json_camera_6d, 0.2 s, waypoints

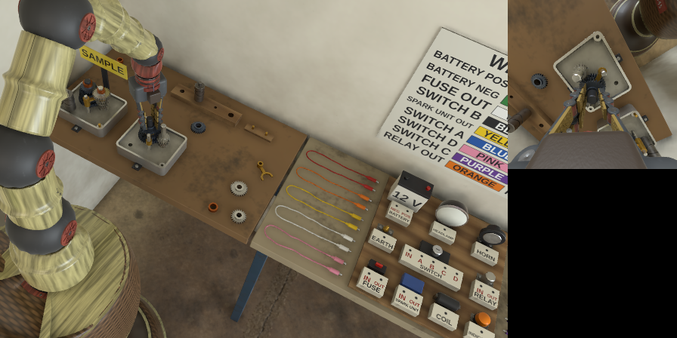R -309 -141 1352, -16 56 81, -84 36 -41, 25. Base. Camera 1169, 16 -56 -81
{"arm": {"position": [-0.309, -0.141, 1.352], "rotation": [0.526, 0.744, -0.412, -0.836, 0.364, -0.411], "gripper": 0.025}, "base": [0.000, 0.000, 0.000]}

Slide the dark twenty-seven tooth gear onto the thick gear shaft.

{"arm": {"position": [-0.310, -0.138, 1.356], "rotation": [0.526, 0.744, -0.412, -0.836, 0.363, -0.411], "gripper": 0.001}, "base": [0.000, 0.000, 0.000]}
